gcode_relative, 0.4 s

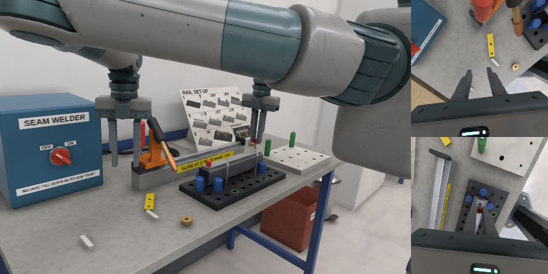R 493 -159 137, 0 0 -100, -99 -17 0, 14. L 536 359 156, 0 0 -100, -62 -79 0, 42. Base. Camera -98 726 444, 67 -69 -28, -71 -71 6

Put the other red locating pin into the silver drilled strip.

T1 G91 G1 X-0.2 Y-1.5 Z0.0 A0.0 B0.0 C0.0 S0.3
